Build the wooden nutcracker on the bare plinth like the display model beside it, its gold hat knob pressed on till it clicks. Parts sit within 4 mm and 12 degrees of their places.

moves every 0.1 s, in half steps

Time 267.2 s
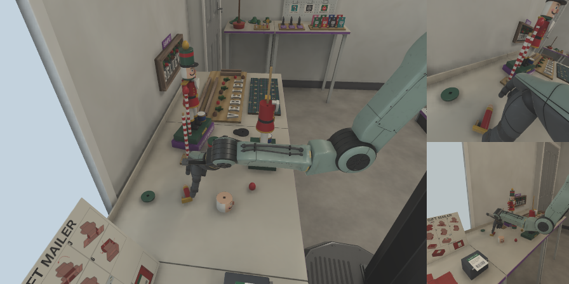C537 R477671416467594492479501598061t519501649i519611650m508552589r487548579e592618390

B474500500
B488500500
hold
hold
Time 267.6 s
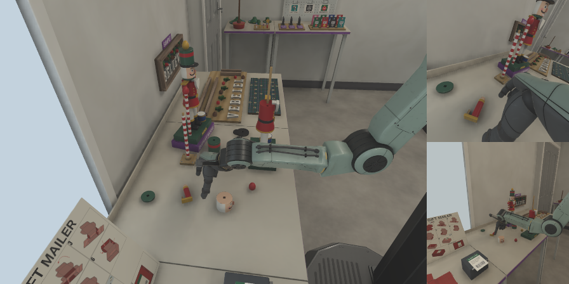C537 R484670415467594492479501598061t519501649i519611650m508552589r487548579e599618388

hold
hold
hold
hold
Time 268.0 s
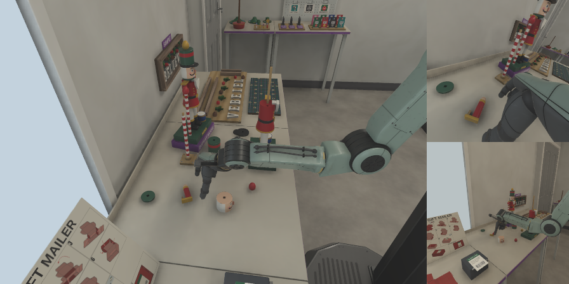C537 R484671415467594492479501598061t519501649i519611650m508552589r487548579e599618388

hold
R492504502498500505500
R489506504498502513500
R484512504497502520500
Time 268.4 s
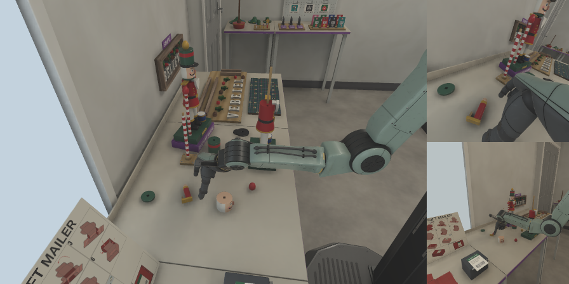C537 R482671415463593492480501598061t519501649i519611650m508552589r487548579e599618389

R478516505496502525500
R478518505493504529500
R481514503495504528500
R491508500496502523500
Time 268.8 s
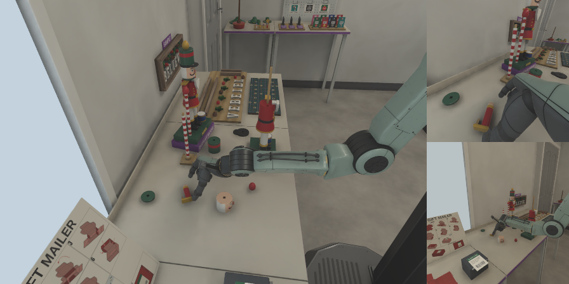C537 R476674416446583490482501598061t519501649i519611650m508552589r487548579e602619389

R497504499497502515500
hold
R500500500499500503500
hold
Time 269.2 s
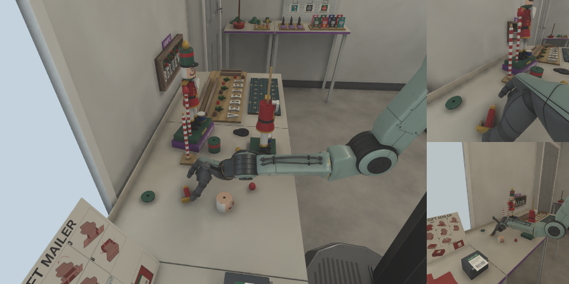C537 R476675416440579489482501598061t519501649i519611650m508552589r487548579e604620389

hold
R495506496503502501500
R490514494
R483522493
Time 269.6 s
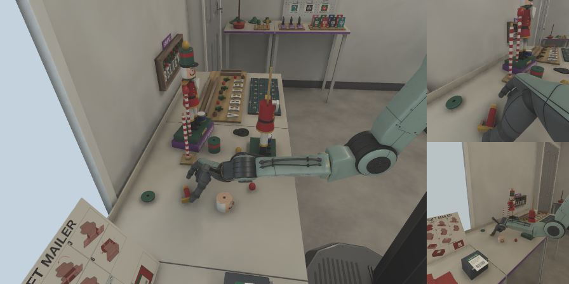C537 R475676415439579490483499599061t519501649i519611650m508552589r487548579e603620389

R481526494
R483522498
R487516498
hold
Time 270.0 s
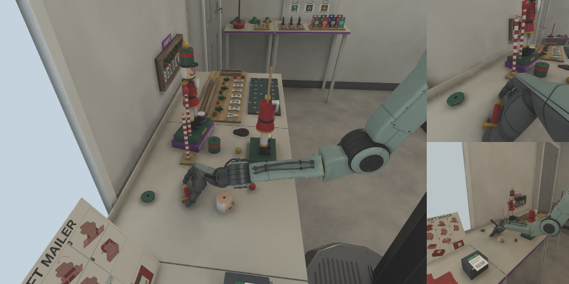C537 R471681415439579490483499599061t519501649i519611650m508552589r487548579e598618389

R500502500
hold
Rt500501500
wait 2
Rt499503500i500497500
Rt499504500i500496500
Rt499504500i500496500
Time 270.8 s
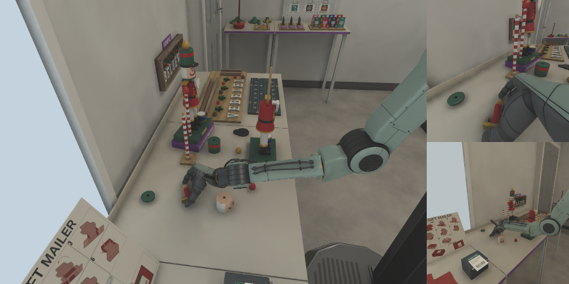C537 R471681415439579490483500599058t520503649i519608650m508552589r487548579e597617389

Rt499504500i500496500
Rt499504500i500496500
Rt499504500i500496500
Rt499504500i500495500
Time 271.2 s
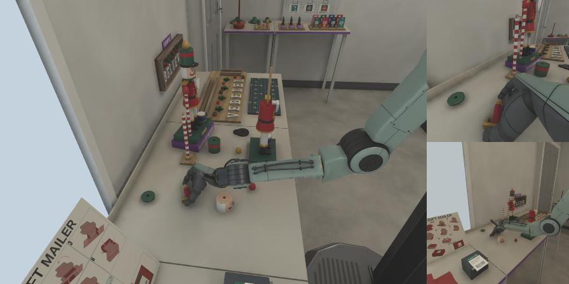C537 R471681415439579490483500599052t520506649i520603650m508552589r487548579e597617389

Rt499505500i500495500
Ri500495500
Rt499502500i500498500
Rt499506500i500495500m500500498r500500498
Rt500510500i501491500m500500496r500500496
R500496500t500511500i501490500
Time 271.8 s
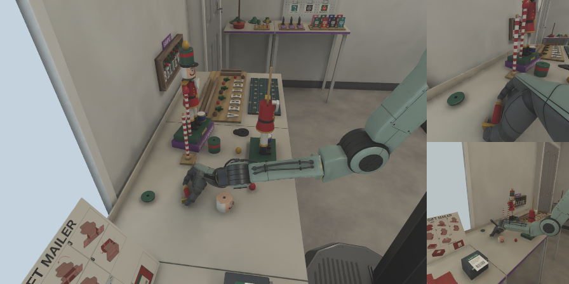C537 R471681415439579490483500599048t520508649i520600650m508552586r487549576e597617389

R500486500t500512500i501489500m500500496r500500497
R497478499m500500496r500500497
R499474498i501489499m500500496r500500497
R500478500m500500496r500501497
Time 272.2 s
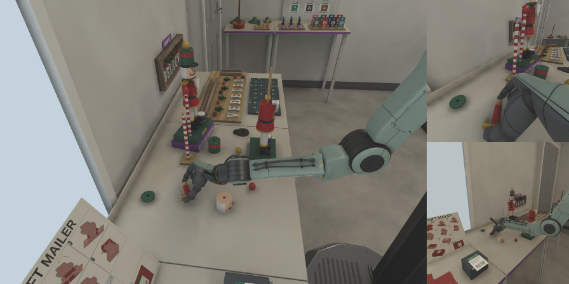C537 R471677415439579490483499599048t520509649i520599650m508552581r487549573e598618389

R498488501500496496500m500500496r500501497
R499494503501492490500
R499494503502490487500m500501497r500501497
R502494504503488485500
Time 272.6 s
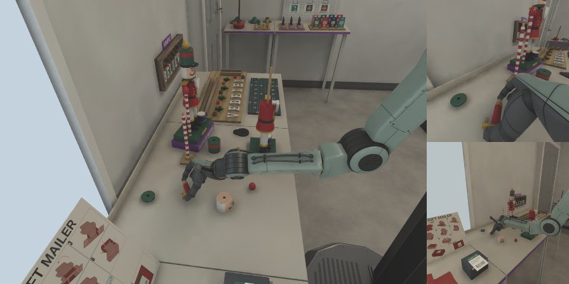C537 R471675415446584488477500597048t520509649i520599650m508553577r487550569e598618389

R505492504503486485500
R506490506506482481500m500501499r500502499
R507490508505478477500
R506490506507476476500
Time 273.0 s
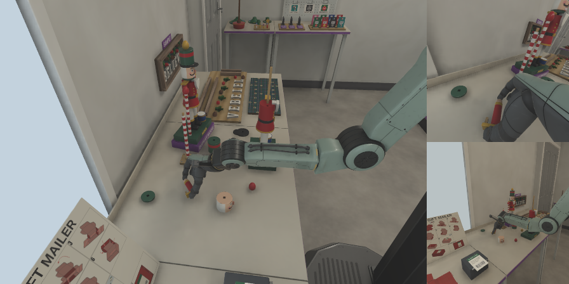C537 R473674416462591484463501593049t520509649i520599650m508554576r487552568e596617391

R506490506510476476500
R506492506512476475500
R505494504512474475500
R505494504513474477500
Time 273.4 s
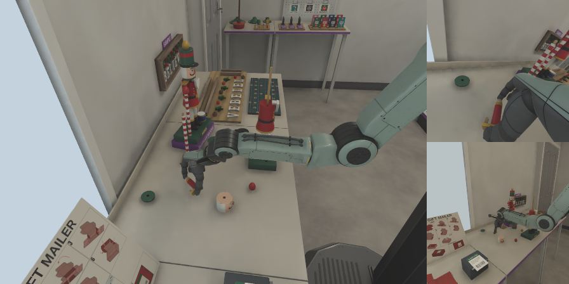C537 R475672417483598487446502584049t520509649i520599650m508554576r487552568e591615392

R506496503514476479500
R505496504516476480500
R504496503516474480500
R504498500516474480500
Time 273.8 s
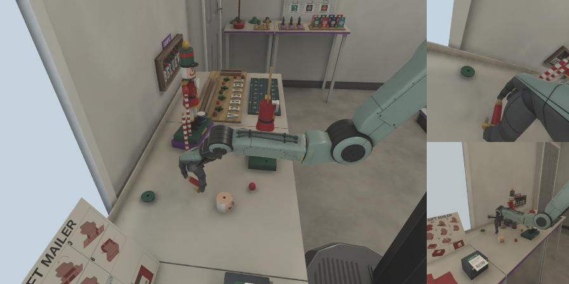C537 R477672418500600497431502572049t520509649i520599650m508554576r487552568e587612393

R504500500517474481500
R505500502518474483500
R505500502520476482500
R504502500521476484500
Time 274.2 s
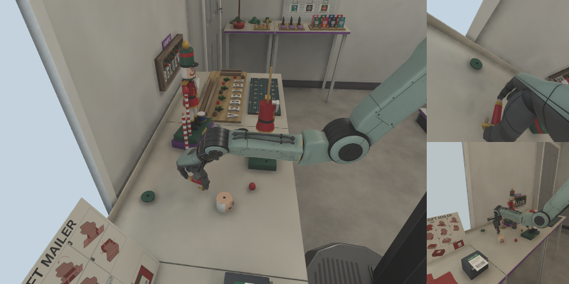C537 R479672419513598513419503558049t520509649i520599650m508554576r487552568e585611392

R504502500522474486500
R507504501520474487500
R507504501521474488500
R507504501524474489500
